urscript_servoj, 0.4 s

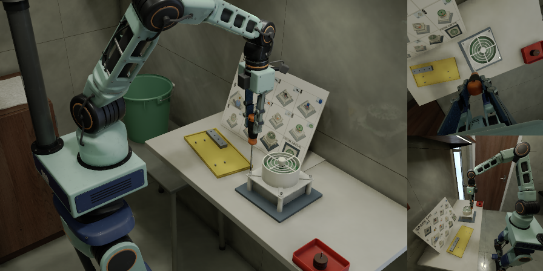R joints 74 31 68 110 -34 62 -164, 436 -158 262, 0 -1 -100, -13 -99 1, 31. Torso joints 445. Base. Camera -381 -992 955, 51 67 -54, 80 -61 0
servoj([1.2960, 0.5471, 1.1936, 1.9167, -0.5876, 1.0829, -2.8654])
rq_move(197)
set_torso([0.445])
set_base([0.000, 0.000, 0.0000])

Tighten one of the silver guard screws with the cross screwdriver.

servoj([1.2918, 0.5533, 1.1846, 1.9268, -0.5967, 1.0692, -2.8595])
rq_move(254)
set_base([0.000, 0.000, -0.0001])
